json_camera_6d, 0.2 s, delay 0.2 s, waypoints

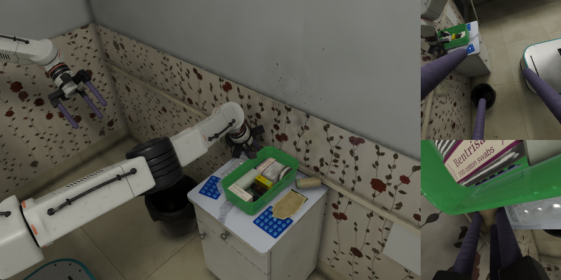R 156 42 1311, 42 47 78, -31 88 -36, 31. L -379 -82 1157, 62 79 0, -69 55 -47, 116. Camera 1430, -10 -76 -64
{"right": {"position": [0.156, 0.042, 1.311], "rotation": [0.854, 0.092, -0.512, -0.312, 0.878, -0.362], "gripper": 0.031}, "left": {"position": [-0.379, -0.082, 1.157], "rotation": [0.372, -0.288, -0.882, -0.694, 0.545, -0.470], "gripper": 0.116}}

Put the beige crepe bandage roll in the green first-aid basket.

{"right": {"position": [0.148, 0.038, 1.317], "rotation": [0.806, 0.337, -0.486, -0.492, 0.838, -0.235], "gripper": 0.022}, "left": {"position": [-0.378, -0.082, 1.157], "rotation": [0.372, -0.287, -0.883, -0.694, 0.546, -0.470], "gripper": 0.116}}
